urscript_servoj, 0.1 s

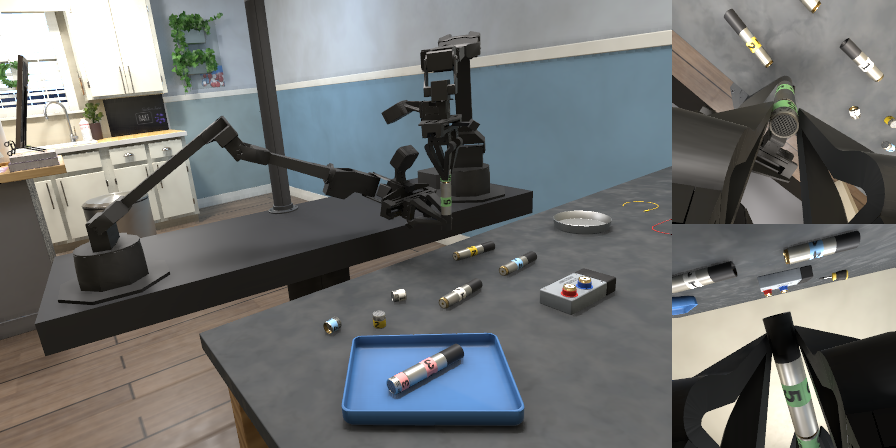R joints 78 58 55 -86 60 107, 369 131 101, 94 25 -25, -26 96 -2, 19. L joints 47 20 75 0 85 -98, 372 133 191, 0 0 -100, 58 -82 0, 19. Camera 1051 -428 370, -87 41 -29, 45 89 -10
servoj([1.3596, 1.0137, 0.9578, -1.5066, 1.0446, 1.8718]) # right
rq_move(181) # right
servoj([0.8261, 0.3552, 1.3006, -0.0050, 1.4858, -1.7018]) # left
rq_move(180) # left

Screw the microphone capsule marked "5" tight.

servoj([1.3583, 1.0137, 0.9577, -1.5066, 1.0448, 1.8718]) # right
rq_move(220) # right
servoj([0.8252, 0.3552, 1.3006, -0.0055, 1.4829, -2.1110]) # left
rq_move(219) # left
